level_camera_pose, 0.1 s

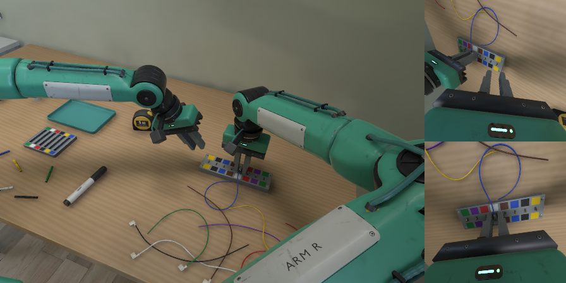R 109 550 504, 0 100 0, -94 0 35, 12. L -15 493 527, 50 86 8, -84 46 30, 18. Camera 585, 4 67 74, 100 -5 0
R527638376500600500406500535012 L496623382550586508416546530018

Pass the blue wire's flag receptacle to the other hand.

R527638376496599489406500535012
